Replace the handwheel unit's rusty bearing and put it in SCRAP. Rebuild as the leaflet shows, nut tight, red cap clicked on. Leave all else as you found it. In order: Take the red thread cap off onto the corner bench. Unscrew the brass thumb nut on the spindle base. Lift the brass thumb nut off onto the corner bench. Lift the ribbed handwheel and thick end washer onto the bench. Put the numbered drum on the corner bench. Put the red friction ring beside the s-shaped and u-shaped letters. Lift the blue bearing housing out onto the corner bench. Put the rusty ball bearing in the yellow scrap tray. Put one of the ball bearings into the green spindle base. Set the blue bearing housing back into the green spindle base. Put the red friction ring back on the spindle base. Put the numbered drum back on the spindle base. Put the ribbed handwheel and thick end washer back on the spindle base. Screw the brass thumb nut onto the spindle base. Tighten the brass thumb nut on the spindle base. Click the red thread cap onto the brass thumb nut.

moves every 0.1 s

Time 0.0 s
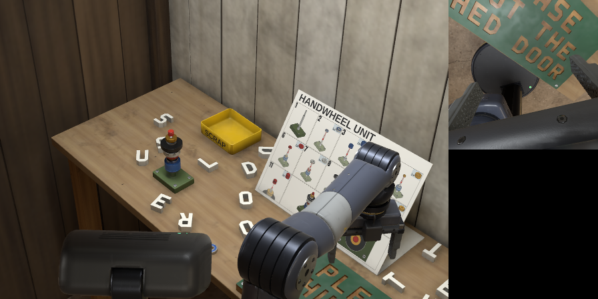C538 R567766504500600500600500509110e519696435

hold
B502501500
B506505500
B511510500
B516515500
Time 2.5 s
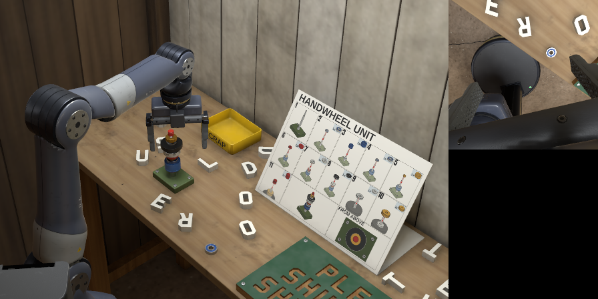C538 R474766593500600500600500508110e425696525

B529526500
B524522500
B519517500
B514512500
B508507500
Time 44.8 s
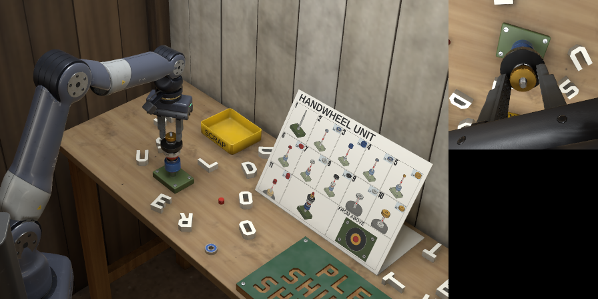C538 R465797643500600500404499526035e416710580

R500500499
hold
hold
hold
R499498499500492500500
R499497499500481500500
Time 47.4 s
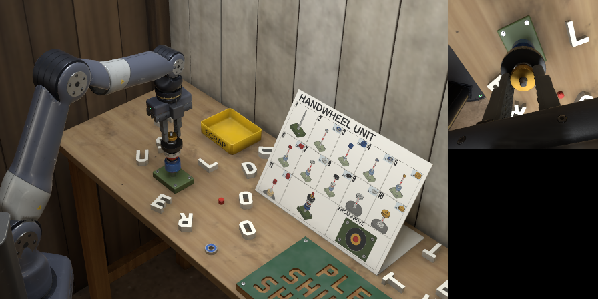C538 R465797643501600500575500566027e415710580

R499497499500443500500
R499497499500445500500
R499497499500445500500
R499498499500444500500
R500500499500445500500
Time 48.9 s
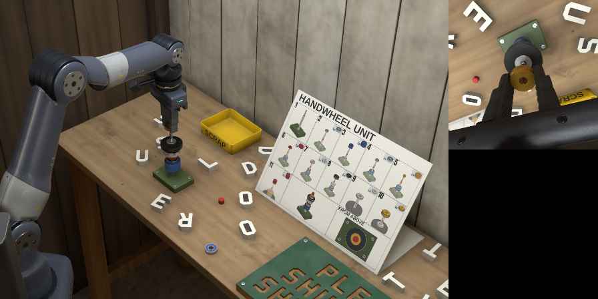C538 R465788643500600501444499583027e414708578

hold
R500499500
hold
hold
R501499503500502500500
R502499508500506500500
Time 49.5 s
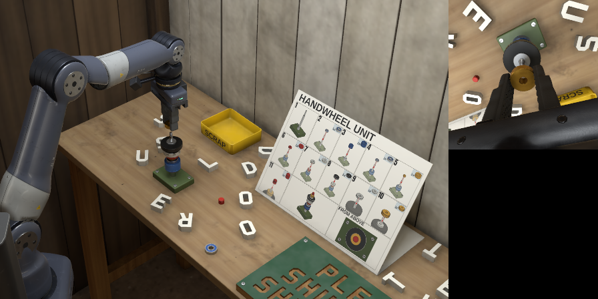C538 R465787643500600501445499584027e414709579

R503500516499511500500
R505501522500515500500
R506504525500518500500
R506507525500519500500
R505511524500519500500
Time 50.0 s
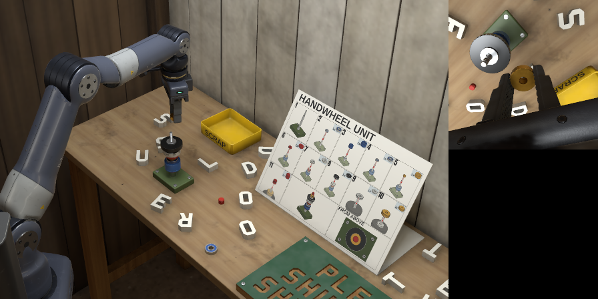C538 R469790656500600500475500597027e419716588

R505514523500519499500
R505517521500520499500
R504519517501520500500
R503520514501520500500
R502522513500519500500
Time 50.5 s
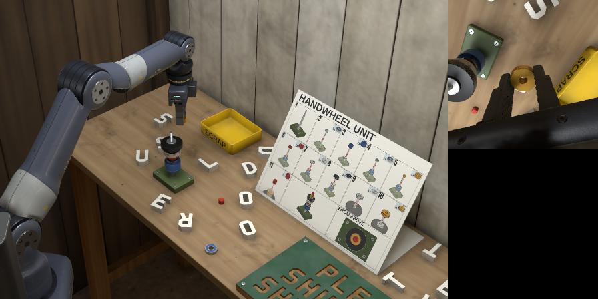C538 R471800666500600500512500599027e423726597

R502523511500519500500
R502524508500519500500
R502524506500520500500
R501524505500519500500
R500525504501519500500
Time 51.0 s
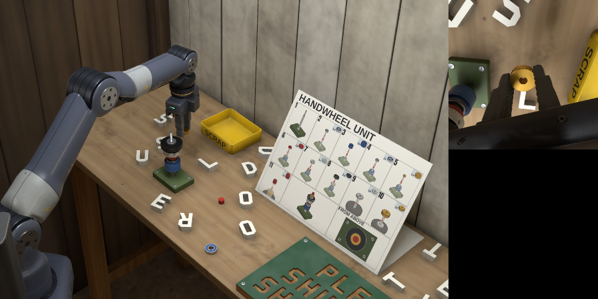C538 R472814671500600500547500588027e426734603

R500525502501519499500
R500524501500519499500
R500524501500519500500
R500524500500514500500
R500522499500509500500
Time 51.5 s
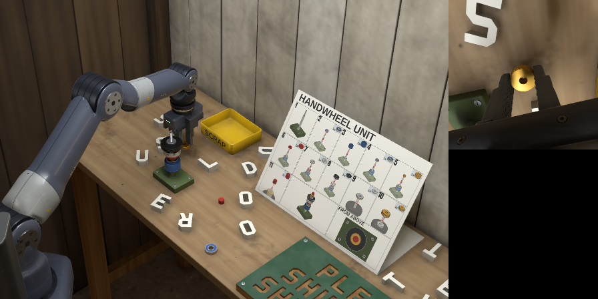C538 R472828672500600500572500570027e428740606

R499518499
R500512499
R500506499
R500501499
hold
hold
R500499499
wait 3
R500499499500500500516
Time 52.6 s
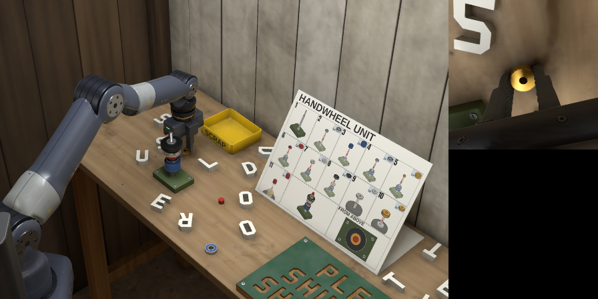C538 R472832672500600500573500568027e429742607

hold
hold
R499499500
R499497500500500500529
R499491499
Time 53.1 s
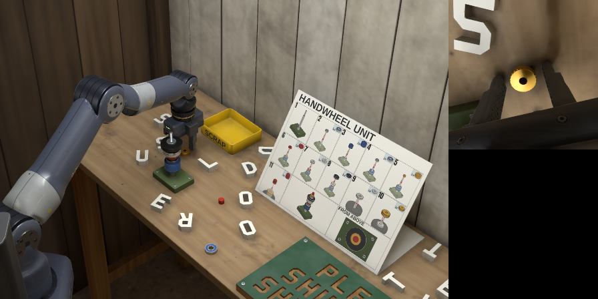C538 R472832672500600500573500568052e429742607

R500486498500503500500
R500483498500509500500
R500482498500515500500
R499480496500518500500
R499480495500518500500
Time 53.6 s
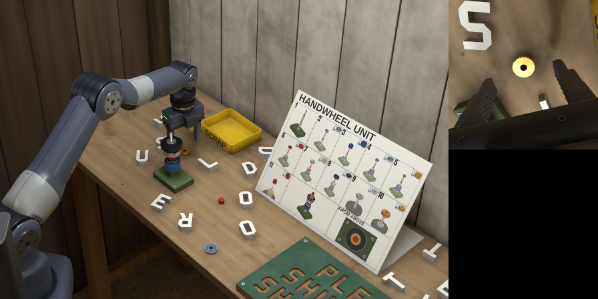C538 R472823671500600500585500553072e427738605

R499481493500518500500
R499482492500518500500
R498482491500519500500
R498483489500519500500
R498484488500518500500
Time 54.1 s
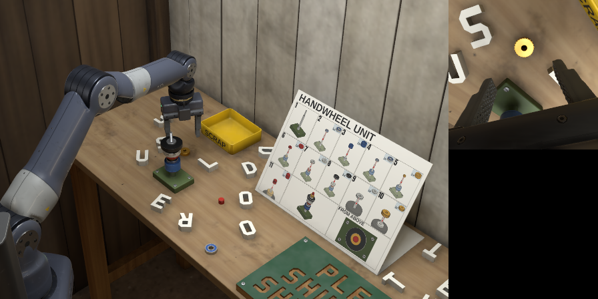C538 R472814667500600500598500520072e425731600

R498485487500518500500
R498485486500519500500
R498487485500518500500
R498488485500518500500
R498489484500519500500
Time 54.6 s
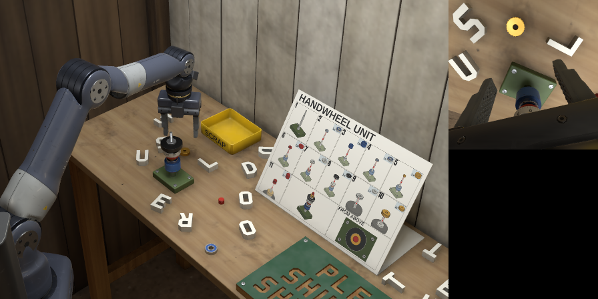C538 R471807660500600500599500485072e423723594

R498490484500518500500
R497491483500518500500
R497492483500519500500
R497493483500518501500
R497495482499517501500
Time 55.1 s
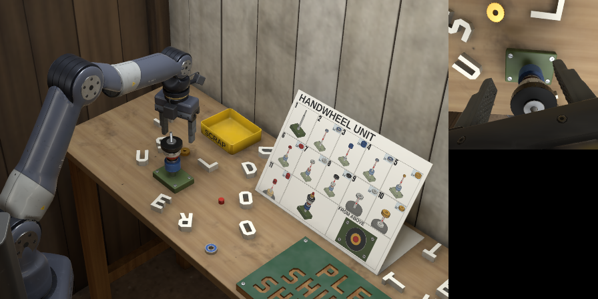C538 R469802651500600500588500452072e420717587

R496498483499516500500
R494501486500511500500
R492504487500507500500
R492505489
R493505491
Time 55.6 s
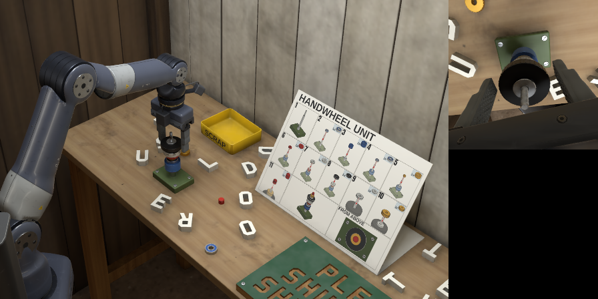C538 R466804644500600500577500437072e418712583

R496503496
hold
hold
hold
R500499499500500500460
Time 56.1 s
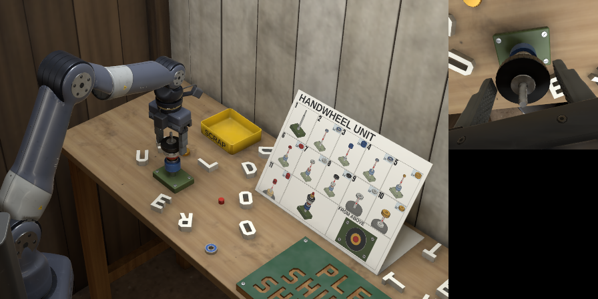C538 R465805643500600500577500437072e417712582

R500499499500500500460
R500499499500500500460
R500499500500500500460
R500499500500500500490
R500499499500500500490
R500497499500500500490
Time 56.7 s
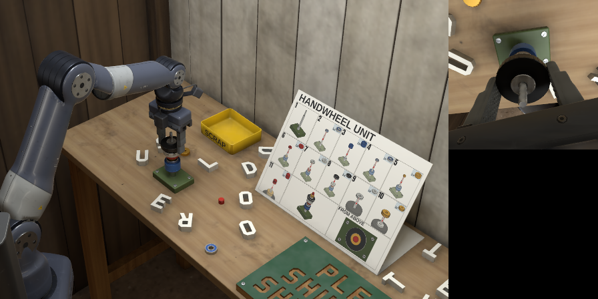C538 R465804643500600499577500437057e417712582

R500490499
R500479499
R500467500
R500463499
R499469499
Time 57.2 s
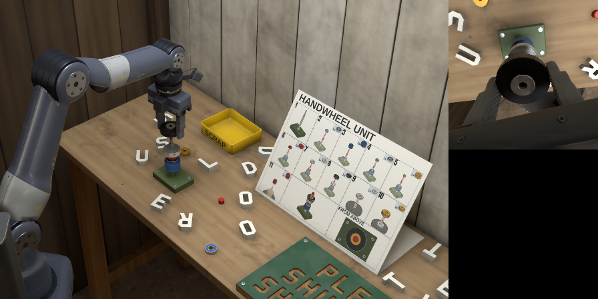C538 R466790642500600500577500437057e415709580

R499481500
R500492500
hold
hold
hold
R503497495501501500500
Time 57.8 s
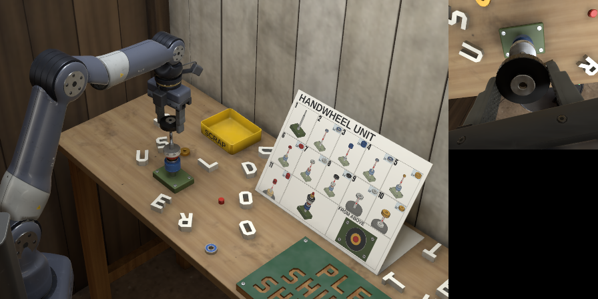C538 R466787643500600499577500437057e414709579

R507494488501503500500
R515494476500506500500
R522498467500508500500
R525510464500509499500
R523524466500509499500
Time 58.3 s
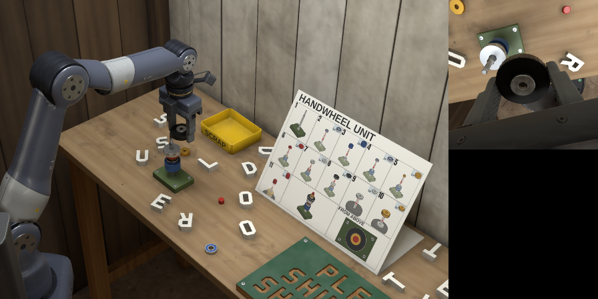C538 R475787630500600500570500428057e416707572

R518537472499508500500
R513544479499506500500
R509548486500504500500
R506550490
R504550493500501500500
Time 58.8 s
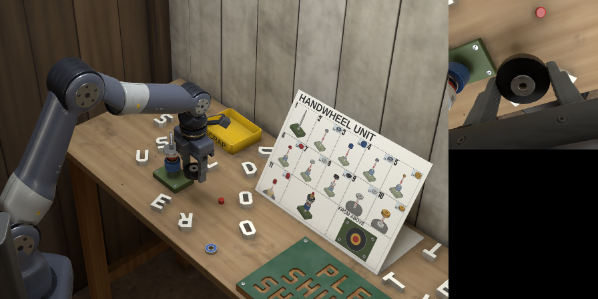C538 R482812619499600500562500422057e425711573

R502547496500501499500
R501540498500501499500
R500529499
R499519499
R499512499
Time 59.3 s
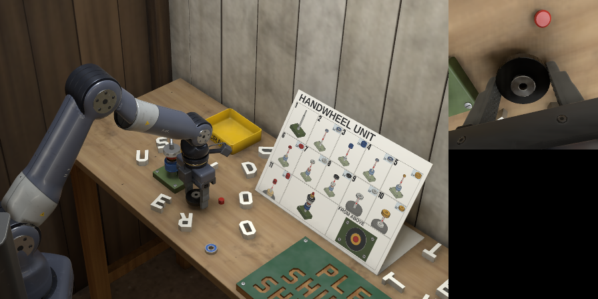C538 R482831618500600500562500421057e432718578

R499505500
hold
hold
hold
R500500499500500500515
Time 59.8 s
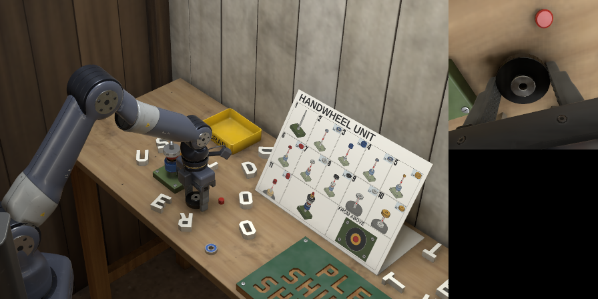C538 R482833618500600500562500421059e432719579

hold
hold
R499499500
R499496500
R500490500
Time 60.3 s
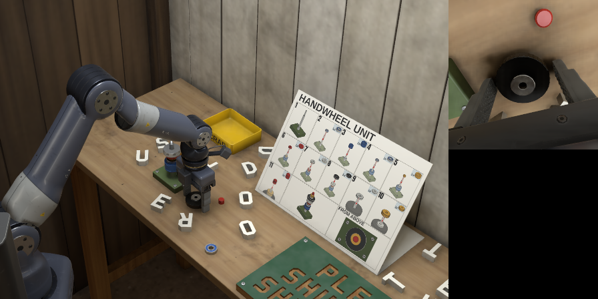C538 R482832618500600500562500421072e432719578

R499479500
R497466501
R492457503500498500487
R487455506500497500500
R480456511500495500500
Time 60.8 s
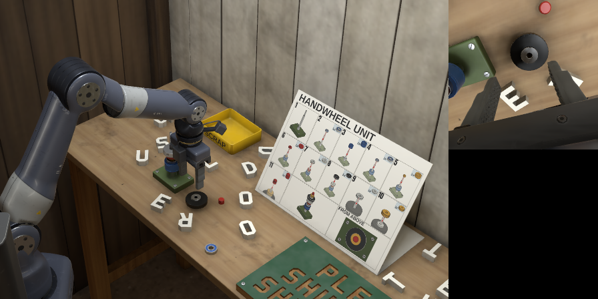C538 R478812620501600500564500423059e424711574

R474458515500493500500
R471465519500492501500
R469472524500491501500
R473485528500491500500
R482500529500493500500
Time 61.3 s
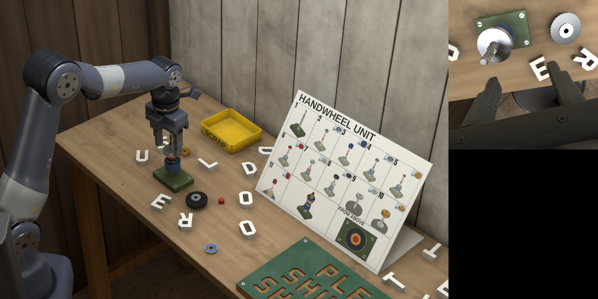C538 R464798631501600500574500433059e413706573

R493514526500495501500
R504524522500497500500
R508524516
R507517510
R504508505
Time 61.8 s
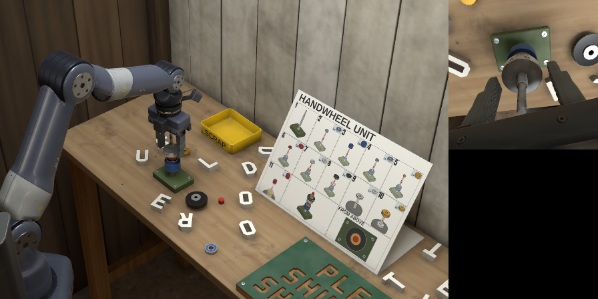C538 R465808642500600499578499437059e417712583

R501503502
hold
hold
R500499499
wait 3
R501499499
hold
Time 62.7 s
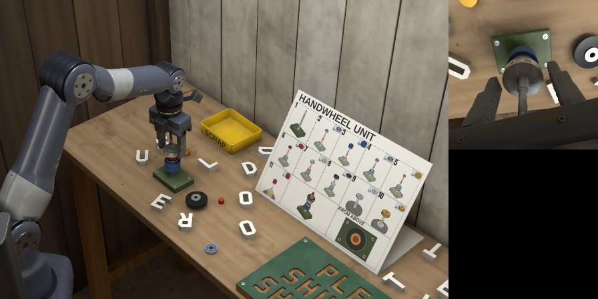C538 R465808643500600500578499437059e418713583

hold
hold
R499500499500500500460
R499500499500500500460
R499499500500500500460
R500499500500500500460
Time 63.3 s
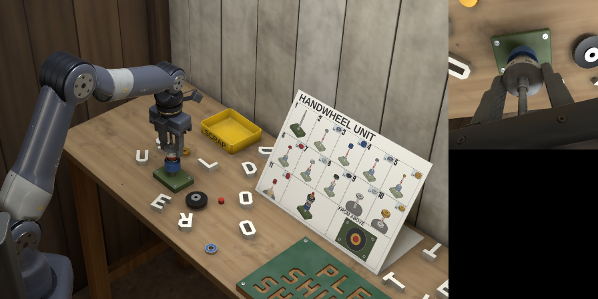C538 R466808643500600500578499437045e418713583

R500500499500500500490
R500500499501500500490
R500496500501500500490
R500491500500500500500
R500482500
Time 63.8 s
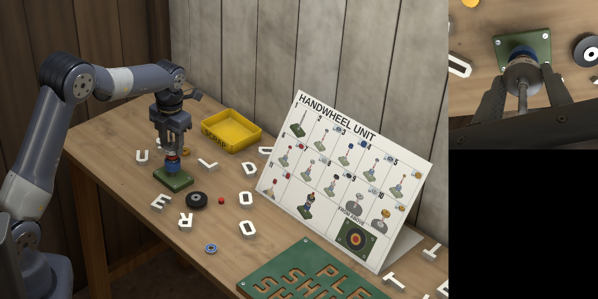C538 R466806643500600500578500437044e418712583

R501473500
R501466500
R501463500
R499468499
R499478499
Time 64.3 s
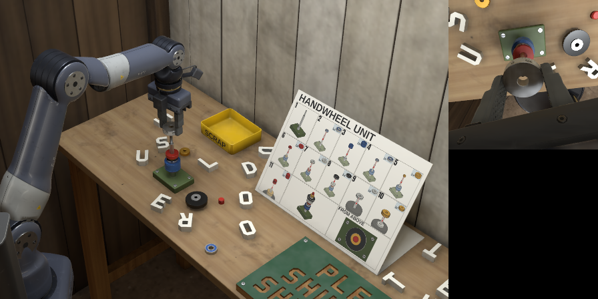C538 R466789643500600500578500437044e415709579

R500488499
hold
hold
R499500500
hold
hold
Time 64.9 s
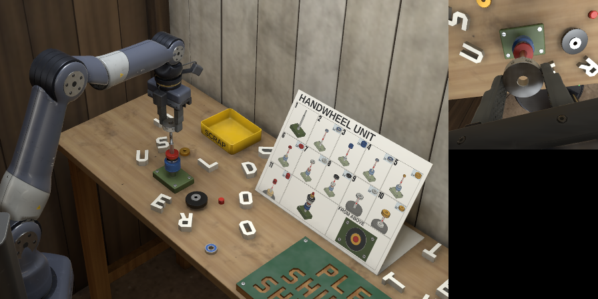C538 R466787643500600500578500437044e414709579

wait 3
R505497498500501500500
R513495497500502500500
R526495495500505500500
R537499492500507500500
R541512491500507500500
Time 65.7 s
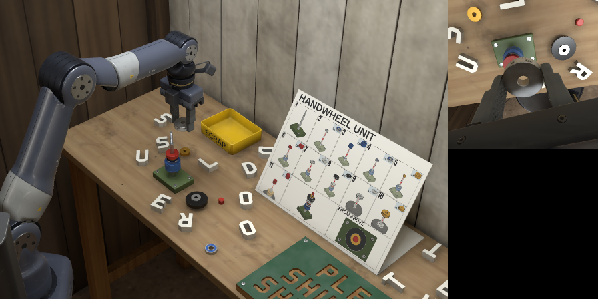C538 R476786641500600500573500432044e420712580

R538526491500507500500
R530538493500506500500
R521544495500504499500
R514547497500502499500
R509549498
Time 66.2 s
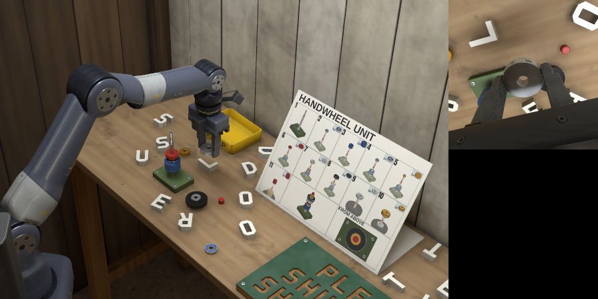C538 R491807638500600499567500425044e432722584

R505548498501501500500
R503547498
R502537499
R500528499
R499518499
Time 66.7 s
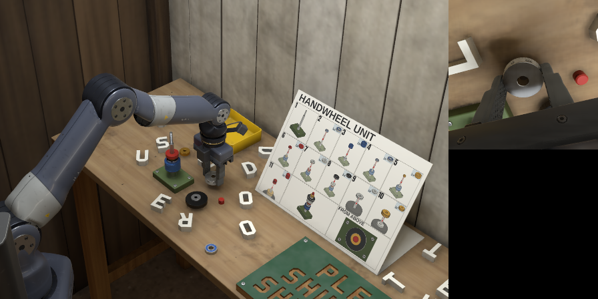C538 R493830637500600500566500425044e438730588

R499511499
R500505500
hold
hold
hold
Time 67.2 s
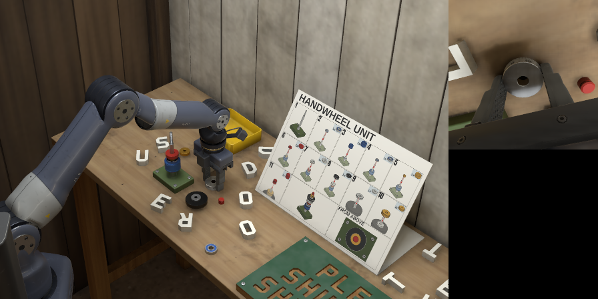C538 R493833637500600500566500425044e439732589

R499500499500500500515
hold
hold
hold
R499496500
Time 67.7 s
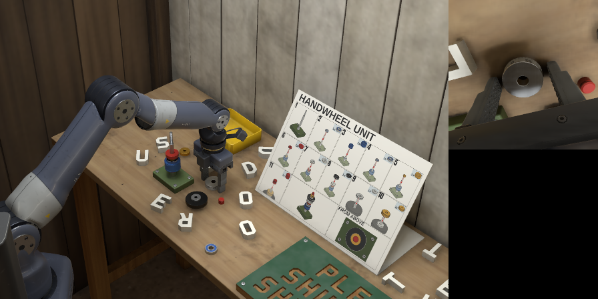C538 R493833637500600500566500425059e439732589

R499490500
R497484501
R494481505500499500500
R488475510500497500490
R481470515500495500500
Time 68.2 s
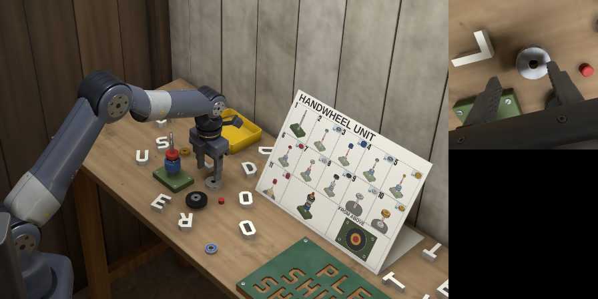C538 R490823641500600500568500427053e435728588

R474466518500493500500
R469466519500493500500
R467471514500494500500
R465477508500494500500
R469489499500495500500
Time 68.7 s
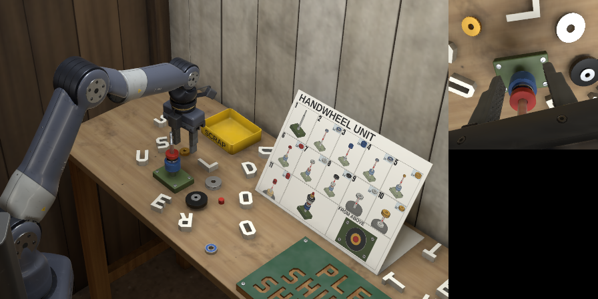C538 R473808648500600500577500436049e424719588

R475502489
R482507486500499500500
R489507488
R494505492
hold
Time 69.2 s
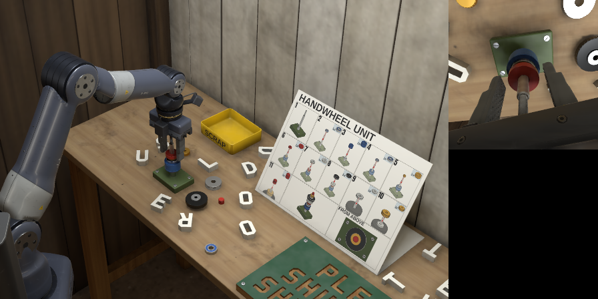C538 R465811643500600500578500437049e419714584

hold
hold
R499500500500500500460
R499500499500500500460
R500499499500500500460
R500499500500500500461
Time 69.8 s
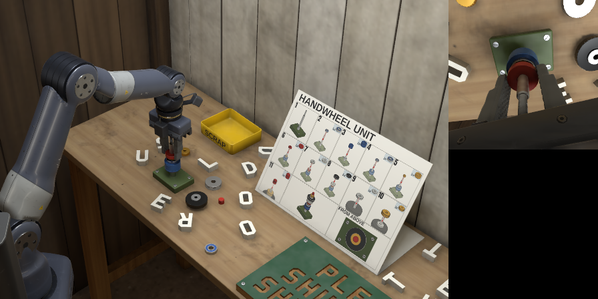C538 R465811643500600500578500437035e418714584

hold
hold
R500496499
R500490500
R500480500
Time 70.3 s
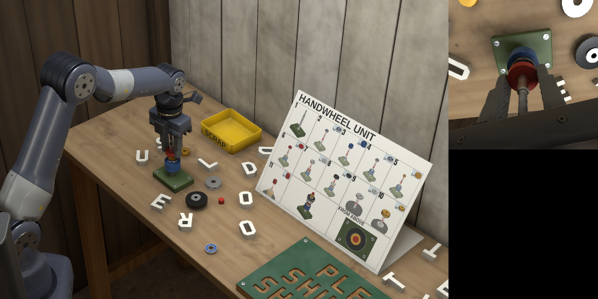C538 R465808643500600499578500437034e418713584

R500469500
R500462500
R500461500
R499466499
R499476499
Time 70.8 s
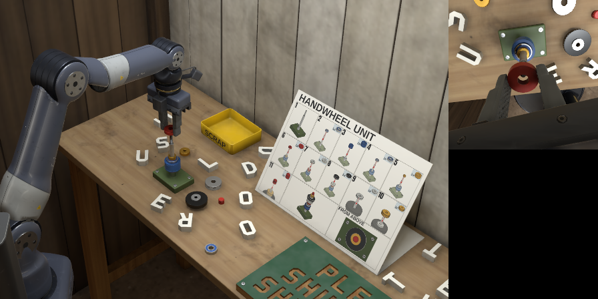C538 R465791643500600500578500437034e415709579

R500486499
hold
hold
hold
R493499501500498500500
R485499504500497500500
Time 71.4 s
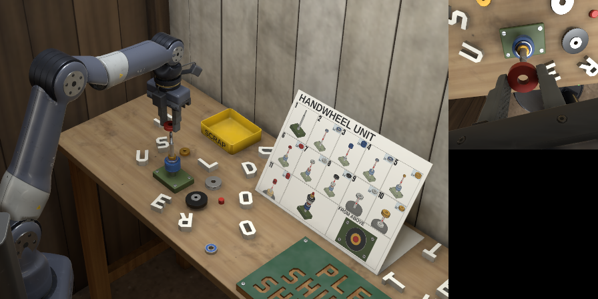C538 R465788643500600500578500438034e414708579

R472501507500494500500
R462505510500492500500
R456512512500490500500
R456521511500490501500
R461530510501491501500
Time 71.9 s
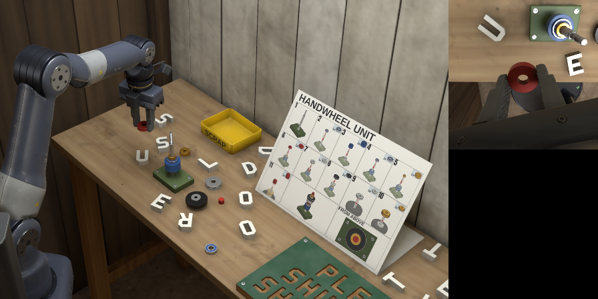C538 R445793648500600499587499450034e406706580

R467537508501493500500
R475544506500494500500
R482547504500496500500
R489548503500497500500
R493548501
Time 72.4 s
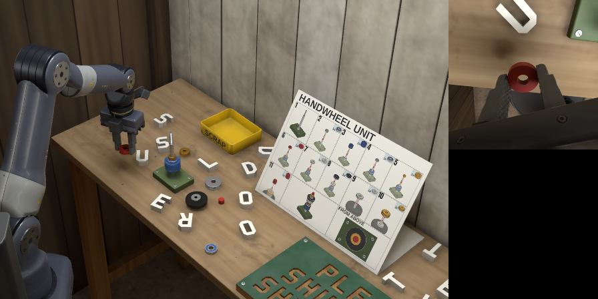C538 R432817652500600499591499459034e404711588

R496540500
R499529499
R500520499
R500512499
R500505499
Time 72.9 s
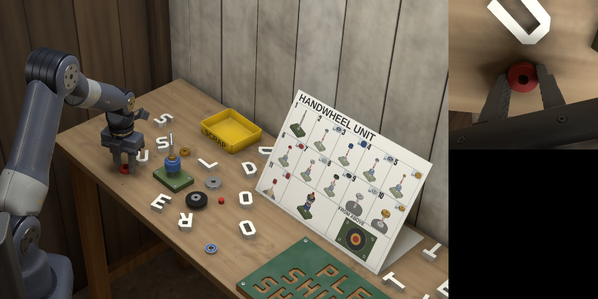C538 R431833652500600500592500460034e407716595

hold
hold
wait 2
R500499500500500500515
hold
hold
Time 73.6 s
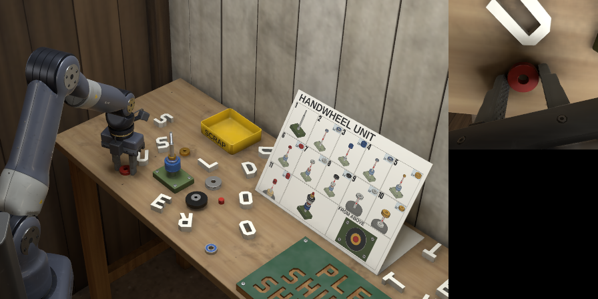C538 R431833652500600500592500460044e407717596

R500500499
R500499499501500500508
R500493499
R501486500502500499500
R503477500507501497500
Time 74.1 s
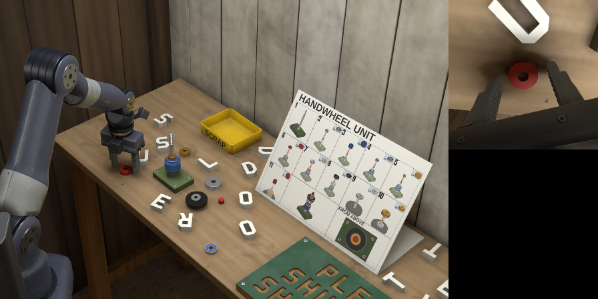C538 R432830652501600501592500460057e407715594

R507471498512502495500
R514469493515503493500
R520474489515505492500
R525480486515507492500
R528486484515507492500
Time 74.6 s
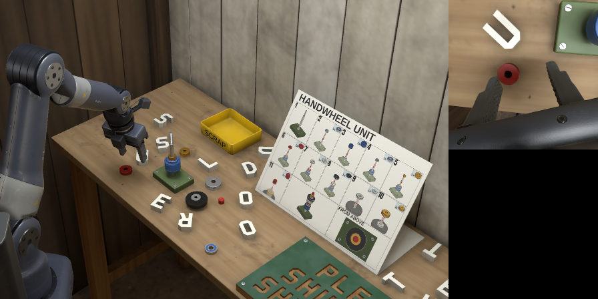C538 R440817648514596526588500453057e403704577

R529491483514508492500
R530495482514509491500
R530499483513508491500
R530502484513508491500
R525503489510506492500
